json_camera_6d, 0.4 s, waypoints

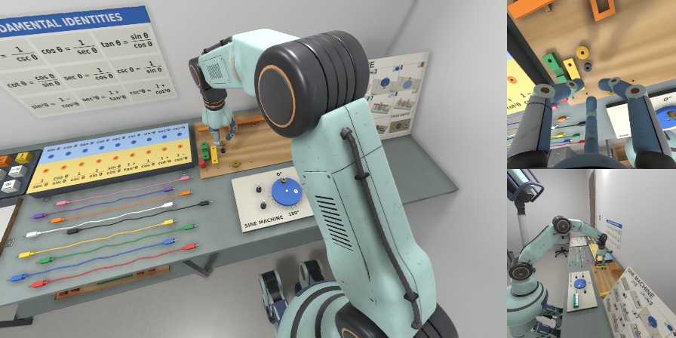R -111 -105 717, 0 55 83, 81 48 -32, 27, tips 0 -22 146, 18 10 146, -18 11 146. Base. Camera 635, 0 -55 -84
{"arm": {"position": [-0.111, -0.105, 0.717], "rotation": [0.580, -0.681, 0.447, 0.815, 0.481, -0.323], "gripper": 0.027, "thumb": [0.000, -0.022, 0.146], "index": [0.018, 0.010, 0.146], "middle": [-0.018, 0.011, 0.146]}, "base": [0.000, 0.000, 0.000]}

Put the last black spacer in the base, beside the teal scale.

{"arm": {"position": [-0.117, -0.100, 0.746], "rotation": [0.601, -0.672, 0.433, 0.799, 0.503, -0.329], "gripper": 0.027, "thumb": [0.000, -0.022, 0.146], "index": [0.018, 0.010, 0.147], "middle": [-0.019, 0.011, 0.147]}, "base": [0.000, 0.000, 0.000]}
